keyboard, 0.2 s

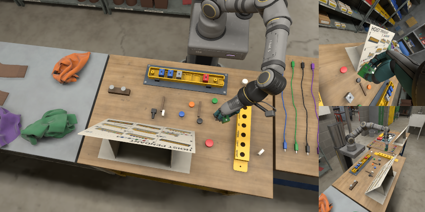R 188 803 283, 0 100 0, -97 0 -23, 20, tips 13 23 104, 20 55 105, 6 56 105. Base. Camera 1035, -6 92 38, 100 7 0

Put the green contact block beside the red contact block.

> r1 w1 x15 B -54 -1 0.1
